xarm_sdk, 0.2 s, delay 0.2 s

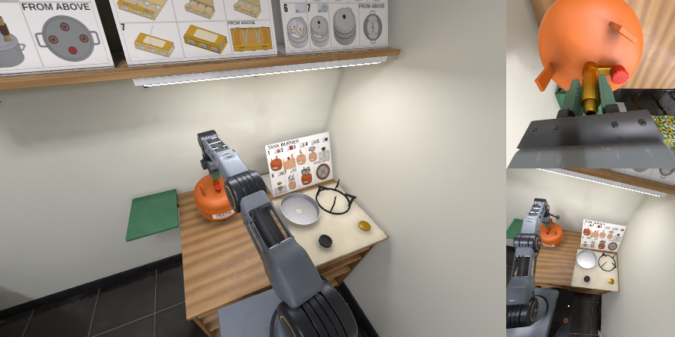R 690 116 242, 0 0 -100, -98 -22 0, 27. Base. Camera 21 141 842, 72 -23 -66, -31 -95 0
arm.set_servo_cartesian([690.4, 115.9, 241.7, 179.9, -0.1, -77.2])
arm.set_gripper_position(245)
base.move(0.0, 0.0, 0.0)

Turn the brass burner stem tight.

arm.set_servo_cartesian([690.3, 115.9, 241.5, 180.0, 0.3, -120.6])
arm.set_gripper_position(147)
